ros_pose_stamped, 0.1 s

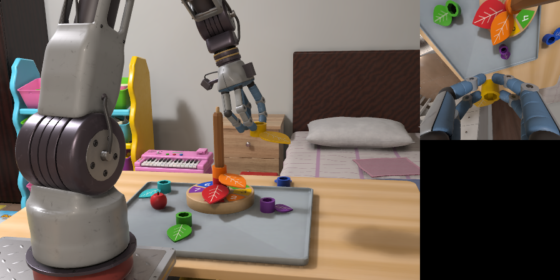R 730 -214 240, -10 -32 -94, 95 -32 1, 9, tips 18 -14 143, 18 11 143, -18 24 146, -18 -23 146. Base. Camera -424 -379 504, 94 21 -25, 21 -98 -3
pose: {position: {x: 0.7304, y: -0.2143, z: 0.2401}, orientation: {x: 0.800, y: 0.575, z: -0.136, w: 0.104}}
gripper: {position: 0.0086}
thumb: {thumb_x: 0.0184, thumb_y: -0.0136, thumb_z: 0.1435}
index: {index_x: 0.0184, index_y: 0.0110, index_z: 0.1428}
middle: {middle_x: -0.0184, middle_y: 0.0240, middle_z: 0.1462}
ring: {ring_x: -0.0184, ring_y: -0.0231, ring_z: 0.1462}
base: {forward: 0.0000, left: 0.0000, turn_left: 0.000}

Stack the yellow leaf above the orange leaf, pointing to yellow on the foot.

pose: {position: {x: 0.7560, y: -0.1805, z: 0.2779}, orientation: {x: 0.706, y: 0.687, z: -0.119, w: 0.122}}
gripper: {position: 0.0080}
thumb: {thumb_x: 0.0184, thumb_y: -0.0135, thumb_z: 0.1433}
index: {index_x: 0.0184, index_y: 0.0100, index_z: 0.1422}
middle: {middle_x: -0.0184, middle_y: 0.0103, middle_z: 0.1420}
ring: {ring_x: -0.0184, ring_y: -0.0097, ring_z: 0.1418}
